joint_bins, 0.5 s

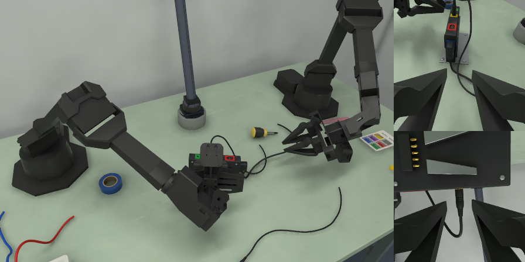R joints 38 48 68 65 108 -123, 302 -61 111, -88 40 -23, -42 -91 0, 26. L joints 25 16 108 63 73 62, 339 145 124, -36 -77 -52, -91 41 2, 26. Camera 778 -288 646, -71 28 -64, 36 93 1

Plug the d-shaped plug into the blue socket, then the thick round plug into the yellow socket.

112 139 89 131 153 151 100 128 128 128 128 128 128 100
